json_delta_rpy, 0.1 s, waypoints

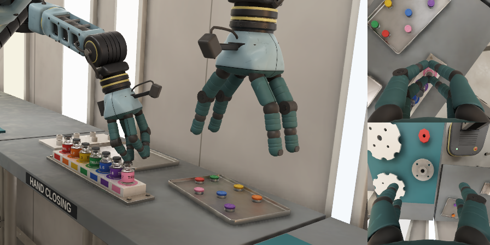R 317 -496 213, 0 0 -100, 0 100 0, 112, tips 19 -66 131, 19 66 131, -19 66 131, -19 -66 131. L 420 -152 92, 18 -30 -94, -87 -50 0, 0, tips 19 6 131, 19 -7 131, -19 -9 131, -19 9 131. Base. Camera -165 -859 332, 70 69 -18, 71 -70 7

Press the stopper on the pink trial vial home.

{"right": {"position": {"x": -1.2, "y": 0.8, "z": 1.0}, "rotation": {"roll": -0.1, "pitch": -0.1, "yaw": 0.0}}, "left": {"position": {"x": 3.1, "y": 35.1, "z": 4.1}, "rotation": {"roll": 5.2, "pitch": 2.8, "yaw": 0.1}, "thumb": {"thumb_x": 0.0, "thumb_y": -3.1, "thumb_z": -0.8}, "index": {"index_x": 0.0, "index_y": 6.2, "index_z": -2.3}, "middle": {"middle_x": 0.0, "middle_y": 4.4, "middle_z": -1.6}, "ring": {"ring_x": 0.0, "ring_y": -5.8, "ring_z": -1.9}}, "base": {"forward": -0.2, "left": 0.2, "turn_left": 0.0}}
